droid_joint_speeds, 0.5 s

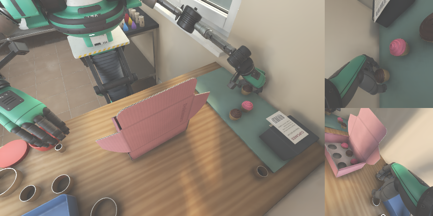R joints 42 60 -26 115 69 -69 6, 508 -222 1050, 11 6 -99, 84 53 13, 40, tips 15 19 124, 21 74 126, 4 74 125, -13 75 122, -28 77 109. L joints 49 46 -37 66 15 -77 34, 578 526 887, -24 35 -90, -84 -55 1, 37, tips 14 -11 124, 15 -83 125, 6 -43 74, -10 -40 66, -21 -39 59. Torso joints 295. Base. Camera 807 -61 1397, -52 28 -81, 48 88 0

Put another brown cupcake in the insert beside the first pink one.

[0.00, 0.00, 0.00, 0.00, 0.00, 0.00, 0.00, 0.58, 0.000, 0.000, 0.000, 0.000, 0.000, 0.000, 0.000, 0.000, 0.000, 0.000, 0.000, 0.000, 0.000, 0.000, 0.000, -0.01, 0.01, 0.00, 0.01, 0.01, 0.01, 0.00, 0.76, 0.000, -0.022, 0.000, 0.000, 0.022, 0.000, 0.000, 0.000, 0.000, 0.000, 0.000, 0.000, 0.000, 0.000, 0.000, 0.000, 0.000, 0.000, 0.000]
